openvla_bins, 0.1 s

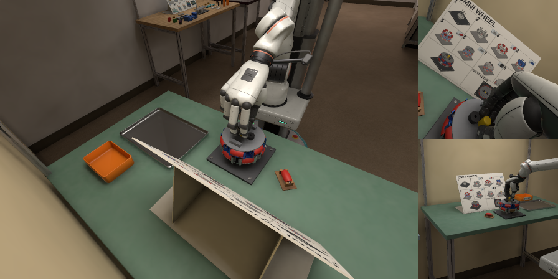R 111 -34 632, -1 76 65, -62 50 -60, 14, tips 22 48 176, 34 84 178, 9 84 178, -14 57 94, -30 55 85. Camera 555, -5 -71 -71

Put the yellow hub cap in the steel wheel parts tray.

128 128 128 128 128 128 0 129 137 124 127 123 126 128 123 126 128 128 128 128 128 127
